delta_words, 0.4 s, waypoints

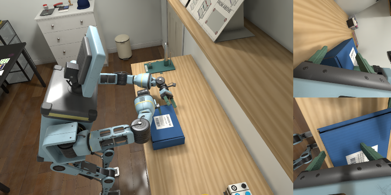R -57 1029 867, 17 98 3, 97 -17 15, 110. L 89 1026 945, 34 30 -89, -50 -75 -44, 90. Base. Camera 1116, -6 70 71, 100 9 0

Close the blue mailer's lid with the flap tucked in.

R left 2 down 14 tipleft 1 L right 0 B500500500
